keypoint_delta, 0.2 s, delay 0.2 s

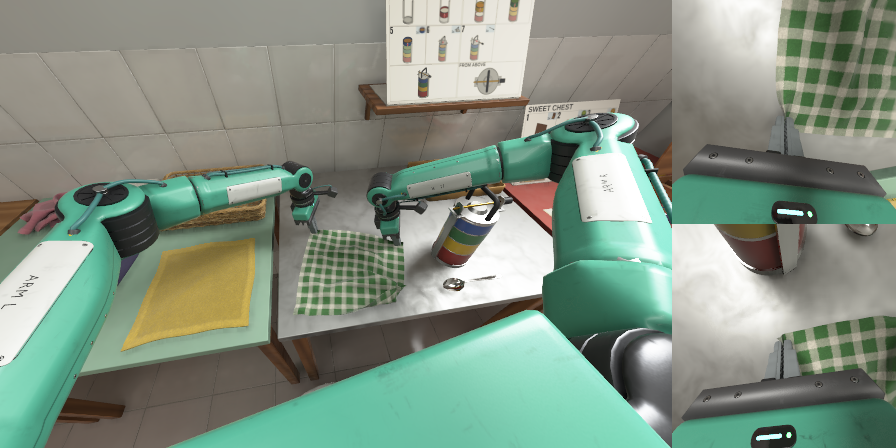R 195 558 450, 36 93 -7, -21 1 -98, 2. L -74 559 502, 17 98 -4, -21 0 -98, 2. Base. Camera 574, 0 73 68, 100 0 0

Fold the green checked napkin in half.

R502485501499500498501500507 L500487497501501506499501498 B500500500
